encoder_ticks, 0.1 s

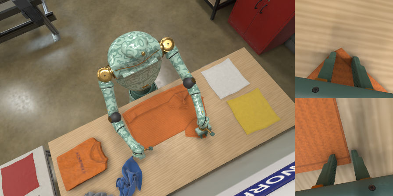R joints 62 18 -38 50 80 -118 -35, 604 -271 814, -5 -1 -100, 100 -1 -5, 30. L joints 73 11 -58 31 66 -68 36, 722 221 817, 41 0 -91, -2 -100 0, 32. Torso joints 309. Base. Camera 751 -148 2189, -36 8 -93, 45 89 -9
2759,2256,1617,2619,2959,708,1648,30,2877,2169,1387,2397,2804,1270,2457,32,309,0,0,2048

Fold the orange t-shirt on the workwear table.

2761,2255,1616,2614,2957,711,1645,26,2877,2168,1388,2392,2804,1274,2452,29,309,0,0,2048
